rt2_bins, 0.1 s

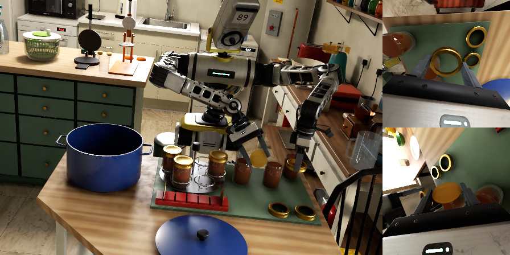R 511 140 152, 45 53 -72, -19 -73 -65, 65. L 515 284 151, 1 0 -100, 96 -27 1, 72. Base. Camera 1859 -167 817, -92 4 -39, -1 99 12

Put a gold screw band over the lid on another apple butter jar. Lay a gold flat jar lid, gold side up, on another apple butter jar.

0 114 144 130 123 101 150 110 125 135 129 128 127 162 107 128 128 128
